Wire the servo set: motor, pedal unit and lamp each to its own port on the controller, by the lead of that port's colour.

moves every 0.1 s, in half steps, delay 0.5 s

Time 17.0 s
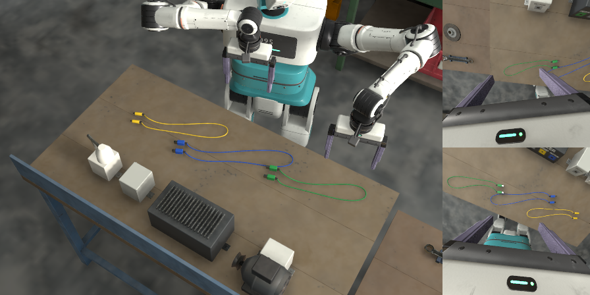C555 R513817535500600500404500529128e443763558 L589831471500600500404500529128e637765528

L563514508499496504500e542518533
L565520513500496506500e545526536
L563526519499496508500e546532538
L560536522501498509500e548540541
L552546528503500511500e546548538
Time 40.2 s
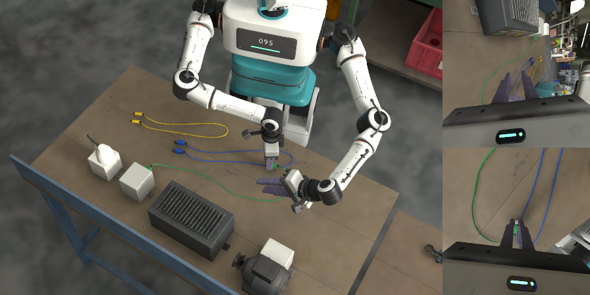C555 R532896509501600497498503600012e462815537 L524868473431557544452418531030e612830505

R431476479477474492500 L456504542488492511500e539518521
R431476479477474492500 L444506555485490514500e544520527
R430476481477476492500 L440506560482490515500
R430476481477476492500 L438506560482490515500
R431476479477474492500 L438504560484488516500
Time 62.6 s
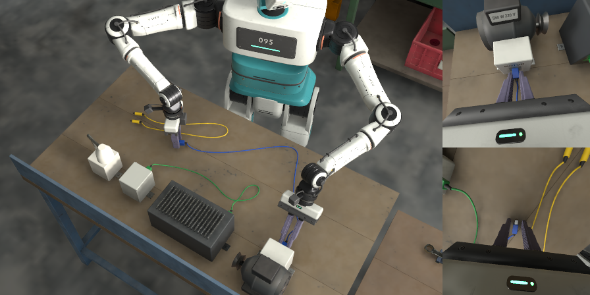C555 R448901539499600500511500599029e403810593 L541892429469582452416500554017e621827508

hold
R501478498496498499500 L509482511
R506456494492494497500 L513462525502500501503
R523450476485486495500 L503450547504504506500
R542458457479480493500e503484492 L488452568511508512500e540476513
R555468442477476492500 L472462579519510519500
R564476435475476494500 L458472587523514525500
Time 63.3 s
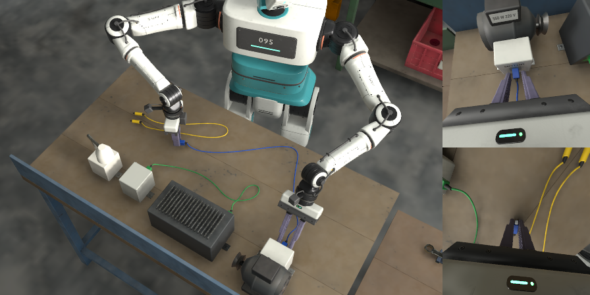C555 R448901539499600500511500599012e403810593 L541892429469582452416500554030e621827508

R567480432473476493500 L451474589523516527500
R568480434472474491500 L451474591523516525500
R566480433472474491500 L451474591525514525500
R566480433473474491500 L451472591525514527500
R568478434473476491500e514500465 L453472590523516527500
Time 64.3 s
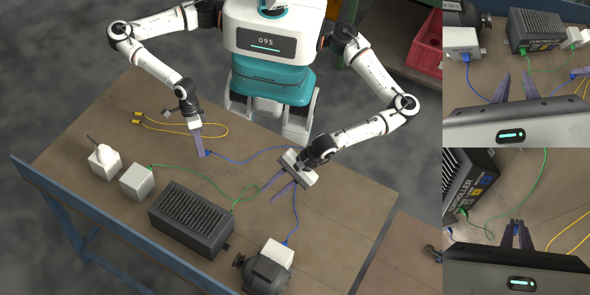C555 R474884512518591464476540589012e406808583 L527873469437576485433457561033e636824515

R549482453479482493500 L481512506e487512496
R533488471485488495500
R515494486
R504498495
hold
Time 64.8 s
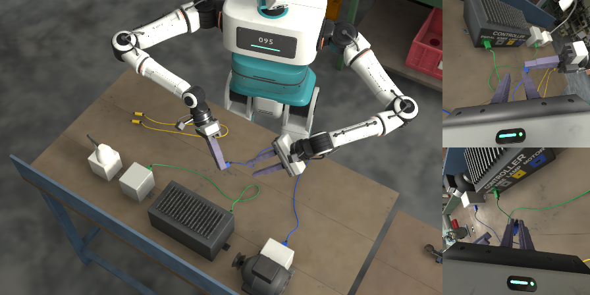C555 R493878494535578448461562568012e411810573 L514869489421561508453432557033e635830516

hold
hold
hold
hold
hold
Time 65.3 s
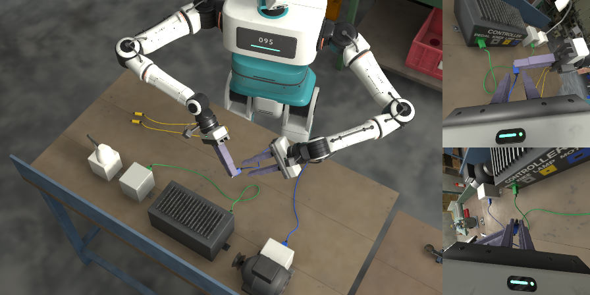C555 R501875487543571444457571556012e414813569 L512870490419558511457429556033e634832516

R499500502
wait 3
L484510503500502500500
L468518506
L466522506502502501500
L473520506
R500500500 L480516504
L487508502
hold
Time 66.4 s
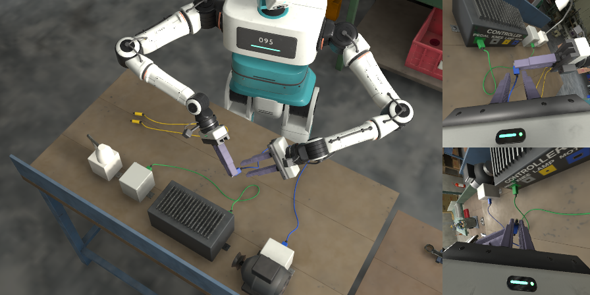C555 R501875487543571444457571556012e413812569 L509872490419558511457429556033e632832515

hold
L501500498498500499467
hold
L500500500500500500500
hold
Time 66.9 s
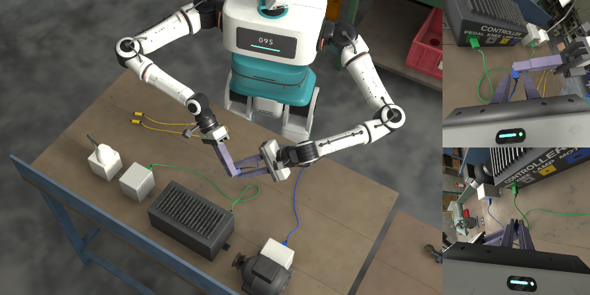C555 R501875487543571444457571556012e413812569 L503876491419558512458429556033e627835513

hold
hold
hold
hold
hold
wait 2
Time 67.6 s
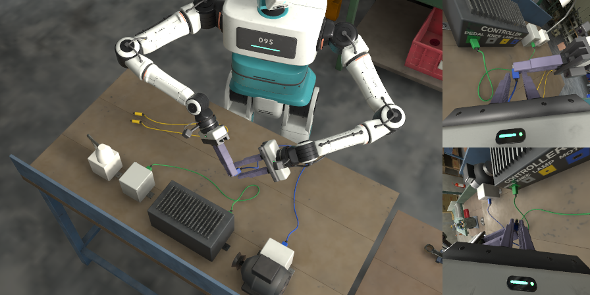C555 R501875487543571444457571556012e413813569 L503876491419558512458429556033e627835513

hold
R500500500500500500517
hold
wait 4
R496492507
R485478518
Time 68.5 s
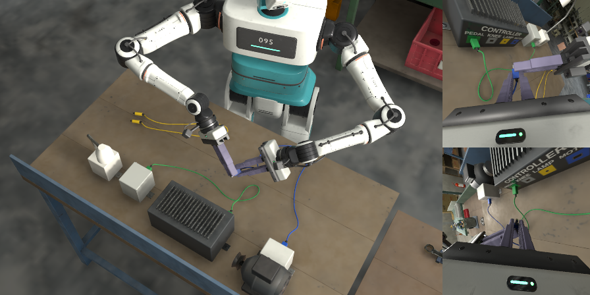C555 R501875487543571444457571556016e413812569 L504876491419558512458429556017e627835513

R470468532501502503500 L493502502497498497500
R451468547504508506500e472466547 L480506502492494491500
R435484556511514510500 L463510504488492485500
R423504561517520512500 L448512506484490480500
R416518563518524515500 L442514504478486476500
R413522564518526516500 L440514503477486475500
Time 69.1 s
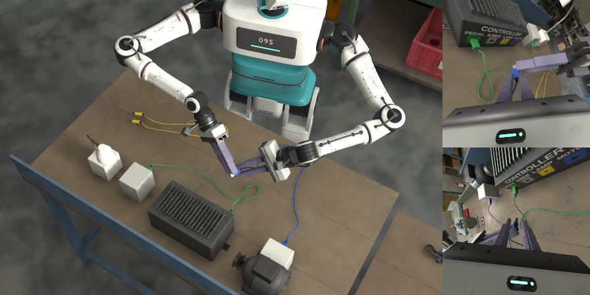C555 R499873489543571444457571556029e412811571 L504876491419558512458429556017e627835513

R415520565520526517500 L440512503477484475500
R415520565520526517500 L440512503477484475500e395484480
R413520564520526517500 L441512501477484475500e388482488
R413518564520526517500 L442512502477486475500e382486499
R415518565520524517500 L444512503478486476500e381486509
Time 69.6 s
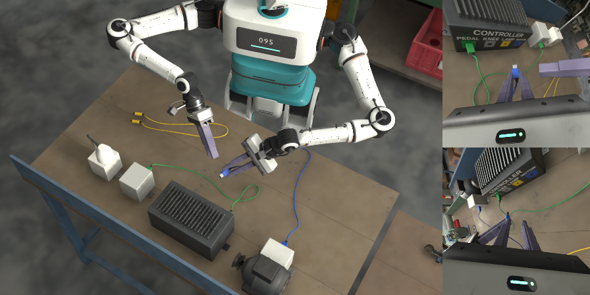C555 R482870504528580447460560569029e405805586 L493879492429570498443444561017e615831507

R417518567520526517500 L447514501478486478500e389486518
R417516567519526519500 L458524494479488480500
R417516567519526519500 L470536484484490484500
R417516565520526517500 L481540481489494488500
R417516565518526516500 L490532484492496491500
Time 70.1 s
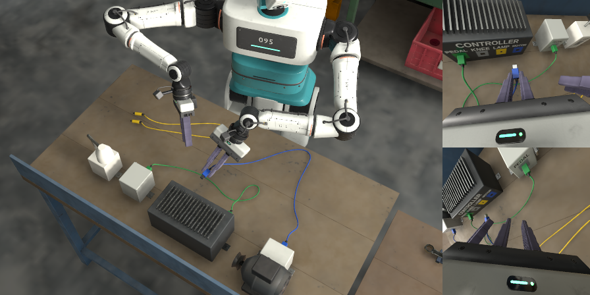C555 R458875522503591458472541587029e401804600 L476882493449581472425474561017e585827503

R417516567518524516500 L495518490
R419516568520524517500
R421520567520526517500 L500502500500500500500
R422528565518526516500
R433530556515522513500
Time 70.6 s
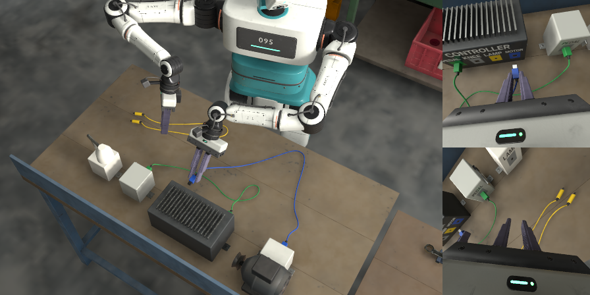C555 R436880540480595476489522597029e400805612 L466890491467583454416497555017e562827509

R453524539511514510500
R473514523506508506500
hold
R497500501501500503500
hold
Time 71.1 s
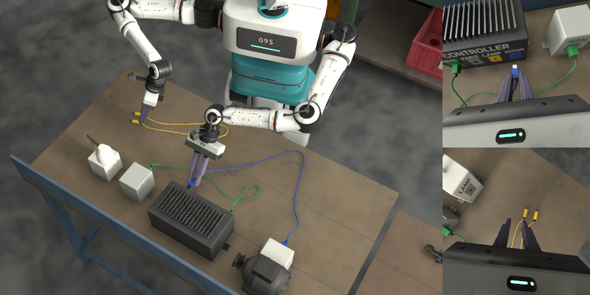C555 R413886559463593500511505599029e401808622 L465892489469582452416500554017e560828510

R501500498500500500500
L494500494
R500500500 L482500484
L478500478
L482500479
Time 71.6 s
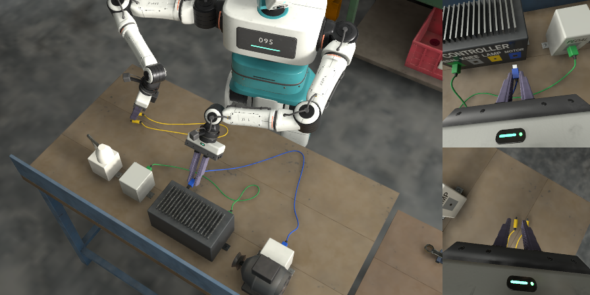C555 R406889565458591508518500598029e401808624 L465892489469582452416500554017e560828510

L487498483
L490500484
L490500484
L491498482497498501500
L492496479
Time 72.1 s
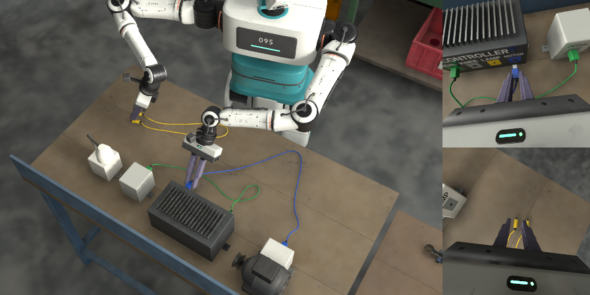C555 R406889564458591508518500598029e401808623 L462893486470583452416500554017e557827512

L494494475495498503500
L494492473493498502500e496490501
L494490466492498504500
L494488462492496504500
hold
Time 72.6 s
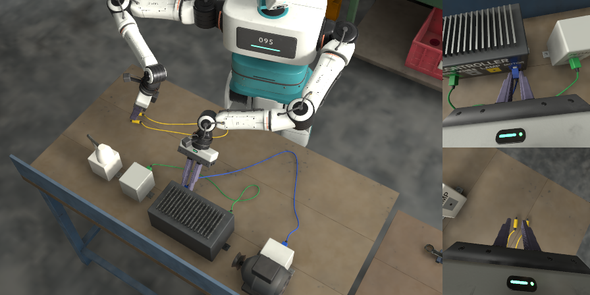C555 R406889564458591508518500598029e401808623 L459892482469582452416500554017e554827513

L494488462491496503500
hold
hold
L497494478495498503500
L500498494499500502500
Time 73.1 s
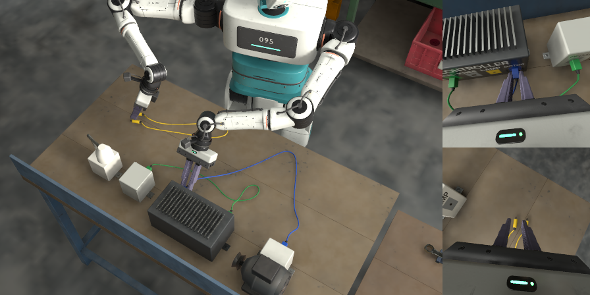C555 R407889565458591508518500598029e401808624 L459892481469582452416500554017e554826514

L502498501
L503498503
L503498503500500500500
hold
hold
R502510501 L502498501
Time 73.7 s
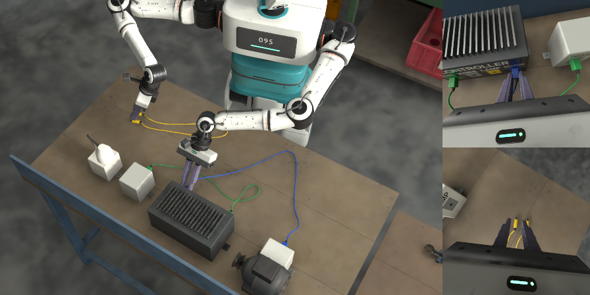C555 R406889564458591508518500598029e401808623 L459892481469583453416500554017e554827513

R504522501 L500498500
R503526503
R501526503
R500530500
R500532500e496500486
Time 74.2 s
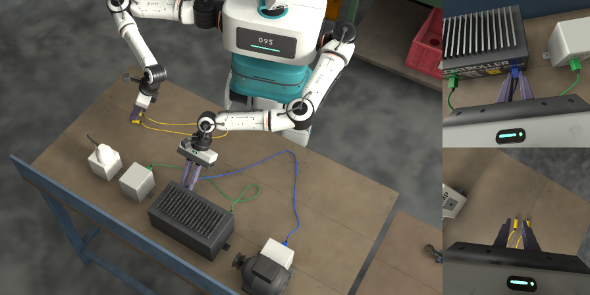C555 R406889564458591508518500598029e401808623 L459892481469582453416500554017e555827513

R500526500e496494486
R500516500e500498494
hold
R502502501
hold
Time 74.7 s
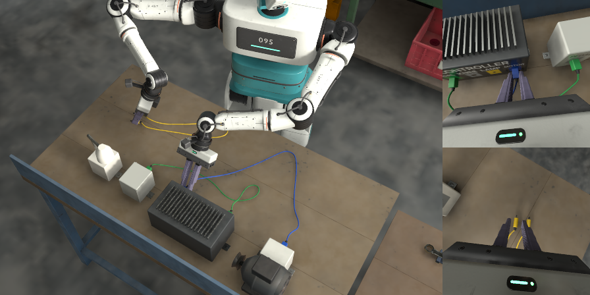C555 R407897565458591508518500598029e401809621 L459892481469583453416500554017e554827513

R500500500500500500470 L500498500500500500513
hold
hold
hold
hold
hold
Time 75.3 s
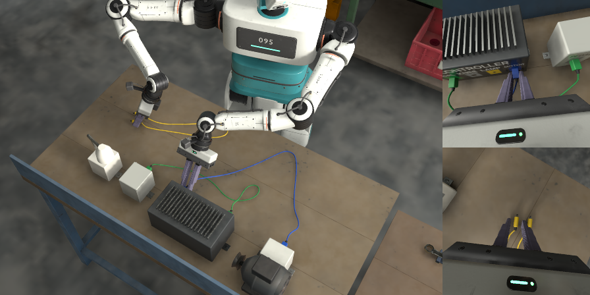C555 R407900565458591508518500598029e400809619 L459892481469583453416500554017e554827513

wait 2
R500476500500496500500 L507484511
R504454495500490500500 L518466521
R520450477500484500500 L539454517e534474473
R540458454500478500500 L558456509
R558472433500472500500 L578470492
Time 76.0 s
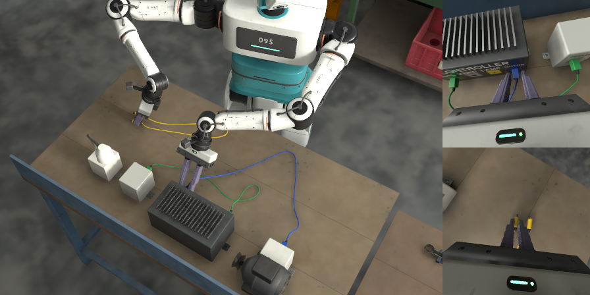C555 R407900565458591508518500598011e400809619 L459892481469583453416500554030e554827513

R570484422500470500500 L590482477
R575490420500468500500 L596486471e594490472
R574492417500468500500e516488394 L598486471e594486478
R574492417500470500500 L598488471e595486485
R576492418500470500500 L596488471501498498500e591486492
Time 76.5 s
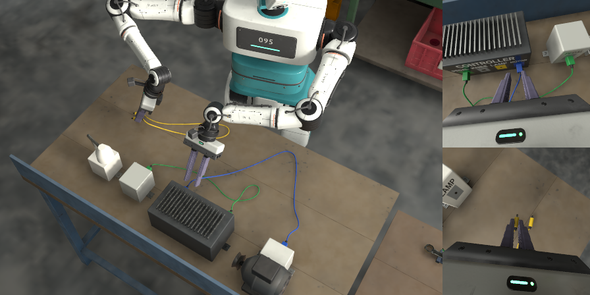C555 R411891560458591502507500600011e400808618 L467883485469582452416500554030e562822508

R576492418499468497500 L596488471e593488499
R575492420499468497500 L596486471e595490506
R574490417498468499500 L596486471e595488512
R576490418500468500500 L591486473e591484518
R575490420500470500500 L570490479e572488518
